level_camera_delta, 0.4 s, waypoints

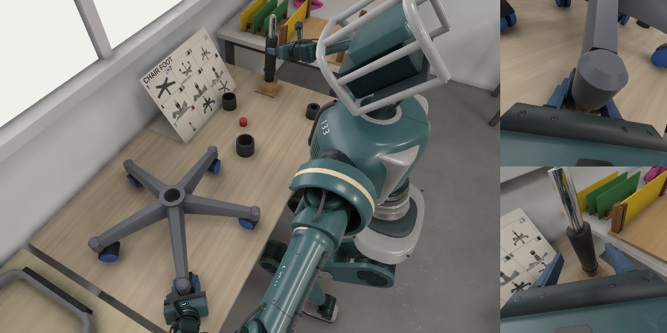R 120 709 1162, -42 41 81, 88 0 47, 78. L -185 937 295, -19 49 85, 98 0 21, 51. Base. Camera 955, 0 79 61, 100 0 0

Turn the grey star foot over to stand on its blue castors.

R491509516 L500503500499500499527
